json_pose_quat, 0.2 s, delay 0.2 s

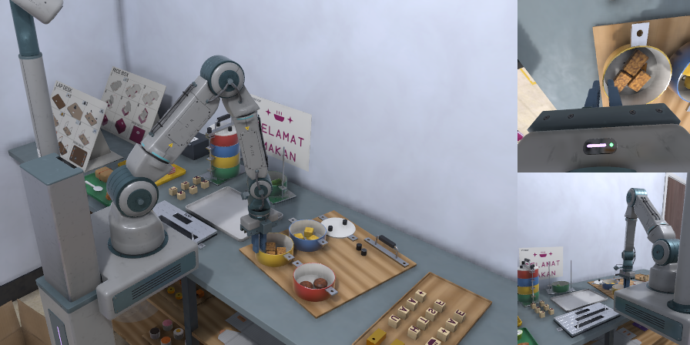R 399 -143 67, -1 0 -100, 98 -20 0, 14. Base. Camera -634 -1107 1091, 64 60 -47, 69 -73 1
{"arm": {"position": [0.399, -0.143, 0.067], "rotation": [0.001, -0.775, -0.632, 0.003], "gripper": 0.014}, "base": [0.000, 0.000, 0.000]}

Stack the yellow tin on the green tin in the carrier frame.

{"arm": {"position": [0.399, -0.143, 0.053], "rotation": [-0.001, -0.775, -0.632, -0.001]}}
